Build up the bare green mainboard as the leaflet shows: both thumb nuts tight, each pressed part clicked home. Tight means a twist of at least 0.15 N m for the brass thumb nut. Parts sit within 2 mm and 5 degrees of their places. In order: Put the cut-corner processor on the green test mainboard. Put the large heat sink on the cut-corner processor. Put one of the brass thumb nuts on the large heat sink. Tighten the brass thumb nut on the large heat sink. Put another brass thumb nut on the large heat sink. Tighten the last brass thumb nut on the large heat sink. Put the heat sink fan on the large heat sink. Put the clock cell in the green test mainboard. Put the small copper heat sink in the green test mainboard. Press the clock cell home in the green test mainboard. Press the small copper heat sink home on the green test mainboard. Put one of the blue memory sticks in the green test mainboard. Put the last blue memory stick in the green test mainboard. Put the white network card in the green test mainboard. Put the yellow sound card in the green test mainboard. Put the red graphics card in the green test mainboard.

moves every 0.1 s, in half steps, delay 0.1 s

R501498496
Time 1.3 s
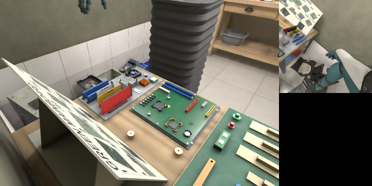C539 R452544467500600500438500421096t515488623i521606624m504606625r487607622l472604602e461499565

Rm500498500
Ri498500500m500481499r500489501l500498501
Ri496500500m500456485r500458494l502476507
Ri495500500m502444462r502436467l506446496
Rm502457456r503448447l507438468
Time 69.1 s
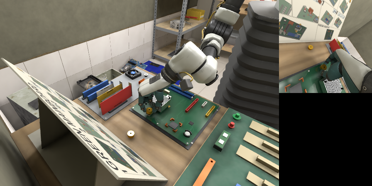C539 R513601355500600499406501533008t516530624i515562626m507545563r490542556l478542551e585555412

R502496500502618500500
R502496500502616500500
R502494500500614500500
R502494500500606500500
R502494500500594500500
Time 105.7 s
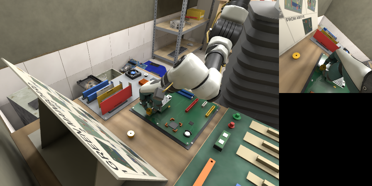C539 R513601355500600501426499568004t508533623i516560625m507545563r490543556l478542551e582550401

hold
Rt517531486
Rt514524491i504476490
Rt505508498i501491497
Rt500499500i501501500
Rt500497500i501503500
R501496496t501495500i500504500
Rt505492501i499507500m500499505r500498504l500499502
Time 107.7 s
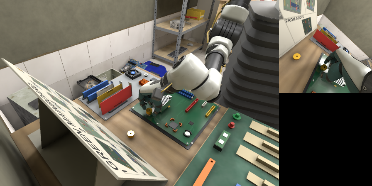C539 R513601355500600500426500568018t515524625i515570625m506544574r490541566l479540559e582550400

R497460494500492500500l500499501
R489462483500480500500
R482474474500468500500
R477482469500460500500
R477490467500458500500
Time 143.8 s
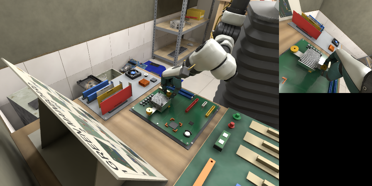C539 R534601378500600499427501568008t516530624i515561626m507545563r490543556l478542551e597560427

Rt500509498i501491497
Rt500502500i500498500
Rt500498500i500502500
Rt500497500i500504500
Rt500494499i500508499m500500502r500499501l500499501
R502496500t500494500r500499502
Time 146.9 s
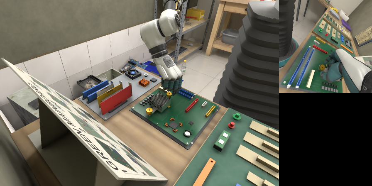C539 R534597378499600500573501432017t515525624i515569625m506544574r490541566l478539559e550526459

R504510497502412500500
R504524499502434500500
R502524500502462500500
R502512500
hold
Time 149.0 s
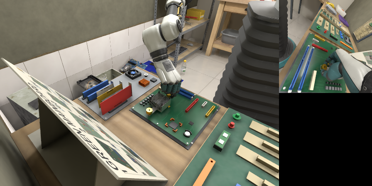C539 R534601378500600502534502406007t515532624i515564625m506544569r491540560l479540555e553524468

R502496500498580500500
R502496500498580500500m500500497r500501498l500501498
R502496500500584502500
R502496500500590502500
R502498500500598502500m500501498r500501499l500501498
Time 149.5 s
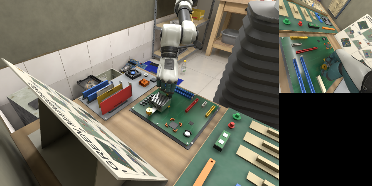C539 R534601378501600501468501405007t515532624i515564625m507544565r490541558l478541552e567533474

R502498500500608502500
R500496500502614502500
R500496500502616502500m500500499r499501499
R500498500502616502500
R502498500502614502500
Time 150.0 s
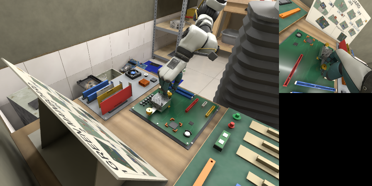C539 R534601378501600499406501466008t516532624i516563625m507545563r490542556l478542550e593554459

R502496500502614500500
R500496500502614500500
R500496500502614500500
R502496500502610502500
R502496500502578502500t499513496i502486496
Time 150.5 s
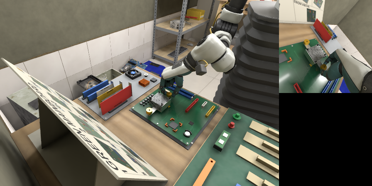C539 R534601377501600499412501547008t516531624i516563625m507545563r490543556l478542550e599560432

hold
hold
R502496502500500500500
hold
Rt500508498i501492498
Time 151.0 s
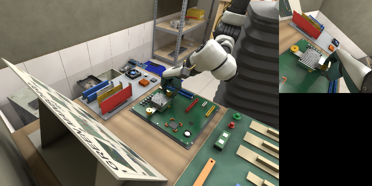C539 R534601377500600500427500568008t515531624i516562625m507545563r490543556l478542550e597560427

Rt500501500i500499500
Rt500498500i500502500
Rt500496500i500504500
Rt500495500i500505500m500500502r500499502l500499501
R502496500i500505500m500499506r500500504l500499503
Ri500502500r500499503l501498506
Rm500500506r500499506l501499504
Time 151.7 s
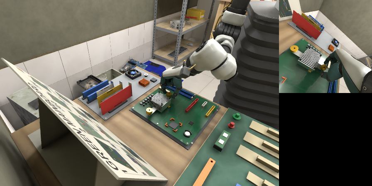C539 R534601378500600500426500568017t515525625i515569626m507544567r490542559l478541553e597560427

R502490500500494500500m500500506
R502476500500478500500r500500503l501498503
R502472500500452500500r500500502
R502480500500416500500m499500502r500500502
R502492500500390500500l500500501
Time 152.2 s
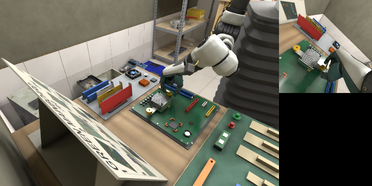C539 R534597378501600500414501552017t515524625i515569626m507544573r490541564l479538558e599560434

R502496502500376500500r500500502l500501501
R502496500498374500500
R502496498498374500500
R502498498498374500500
R502498498500374500500
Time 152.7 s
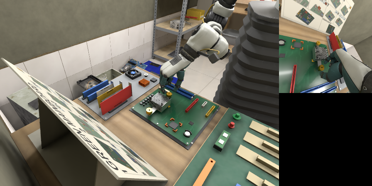C539 R534597378500600501410501456017t515524625i516569626m506544574r490541566l479539559e586550465

R504498497500380498500
R503496495500390498500
R501496496498400498500
R502496498498410498500
R500498498500418498500
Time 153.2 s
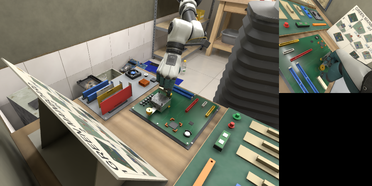C539 R534597378500600501479501402017t515524625i516569626m506544574r490541566l479539559e558524475

R500498498500424498500
R498498498500426498500
R500496498500424500500
R502496498500420500500
R504494497500414500500
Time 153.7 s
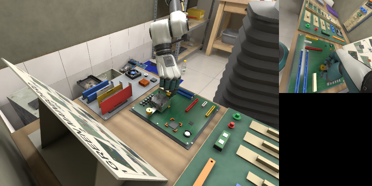C539 R534597378499600501547501412017t515524625i516569626m506544574r490541566l479539559e549520466

R504496497500406498500
R502498498500400498500
R502512498500412500500
R502524498502436500500
R504524499502464500500
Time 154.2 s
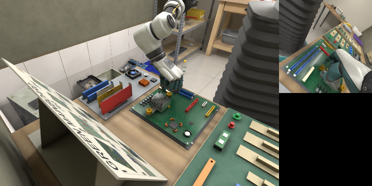C539 R534599378500600499593500462017t515524625i516569626m506544574r490541566l479539559e553535448

hold
hold
hold
hold
Rt500506500i499495500
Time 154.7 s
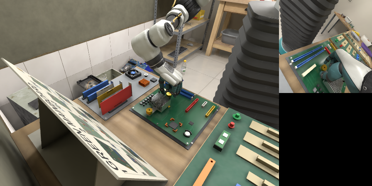C539 R534601378500600500595500468017t515524625i516569626m506544574r490541566l479539559e555538445

R500498498500502502500
Rt500506500i500494500
R502496500500504502500t500505500i501494500
R502496502500506500500t500501499i500498499
R502496502500512500500t501506498i501493498m500500499r500500499
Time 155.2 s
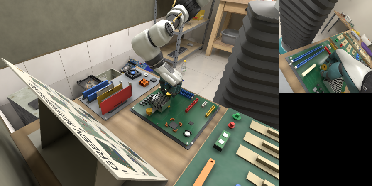C539 R534601377499600500594501466009t515530625i515564626m506544574r490541566l479539559e555537446

R502498500500530500500t501512496i501488496m500500497r500500497l500500498
R502498500500552500500t501515495i502485495l501500497
R502496500500578500500t501514496m500500497r500500497
R500496502500596500500t502514496m500500497r500500497l501501497
R500496500500600500500m500500497r500500497
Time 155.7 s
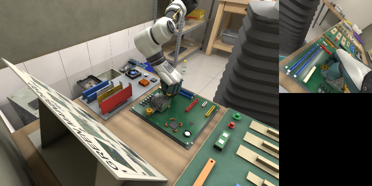C539 R534601378500600501569501427007t514532624i515563625m506544571r490541563l479539556e552529459

R500498500500594500500t503513496m500500497r500500497l500500498
R502498500500586502500m500500497r500500497l500500498
R502496500500580502500
R502496500498580502500m500500497r500501497l500501498
R502496500498580500500
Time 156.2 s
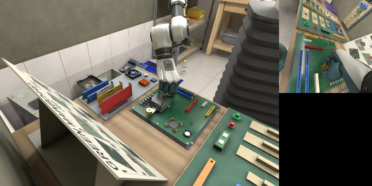C539 R534601378501600501506501400006t515532624i515563625m506544566r490541559l479540553e557525472

R502496500498584502500m500500497r500501498
R500496498500592502500r500501498l500501499
R500496498500600502500
R500496500502610502500m500501499r499501499l500501499
R500496500502620502500
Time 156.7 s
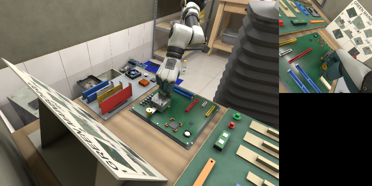C539 R534601378501600500435501424007t515532624i515563625m506544563r490542556l478541551e579543471

R500498500502624502500
R500498500502626502500
R500496500502626502500
R500496500502628500500
R500496500502626500500
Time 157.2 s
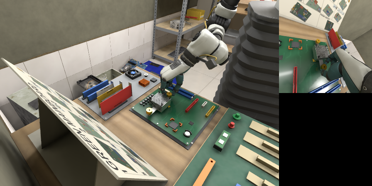C539 R534601378501600499400501506007t516532624i515563625m506545563r489542556l478542551e599559443

R502496500502620502500
R502496500502584502500
hold
R502494502500510500500
hold
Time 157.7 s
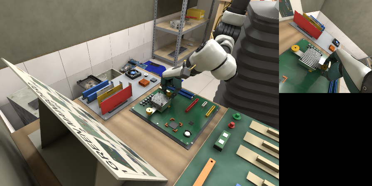C539 R534601377500600499426501568008t515531624i515562625m506545563r489542556l478542551e597560427

hold
Rt501508498i501492498
Rt500501500i500499500
Rt500498500i500502500
Rt500496500i500504500
Rt500496500i500504500
